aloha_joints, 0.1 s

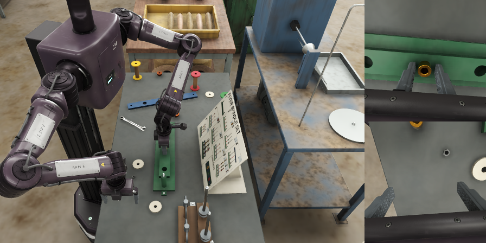R joints 83 82 -127 130 -54 -27 -157, 247 -303 72, 0 0 -100, 96 27 0, 110. L joints 73 14 -113 102 -66 -22 14, 321 15 41, 0 0 -100, 30 -96 0, 33. Torso joints 786. Base. Camera 621 -809 1124, -18 67 -72, 96 27 2
[1.281, 0.248, -1.973, 1.778, -1.157, -0.377, 0.238, 0.30, 1.449, 1.429, -2.224, 2.265, -0.938, -0.477, -2.732, 1.00, 0.786, 0.000, 0.000, 0.000]

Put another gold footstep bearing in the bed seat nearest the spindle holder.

[1.283, 0.250, -1.973, 1.780, -1.158, -0.376, 0.239, 0.30, 1.448, 1.428, -2.224, 2.265, -0.937, -0.478, -2.731, 1.00, 0.786, 0.000, 0.000, 0.000]
